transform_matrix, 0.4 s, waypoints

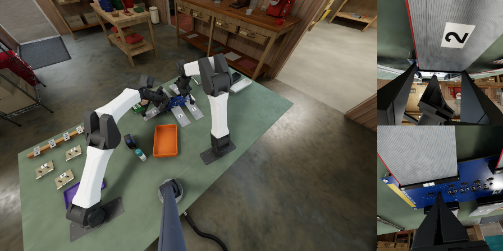R 488 -317 25, 41 3 -91, -7 100 0, 0. L 479 -165 29, 12 -70 -71, 99 6 12, 75. Camera -98 -34 634, 50 -27 -83, -48 -88 0
right matrix: -0.908 -0.072 0.413 0.488 -0.066 0.997 0.029 -0.317 -0.414 -0.001 -0.910 0.025; gripper: 0.000
left matrix: 0.042 0.992 0.123 0.479 0.716 0.056 -0.696 -0.165 -0.697 0.117 -0.707 0.029; gripper: 0.075

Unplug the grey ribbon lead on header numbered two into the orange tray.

left matrix: 0.044 0.991 0.124 0.479 0.712 0.056 -0.700 -0.165 -0.701 0.119 -0.703 0.029; gripper: 0.058
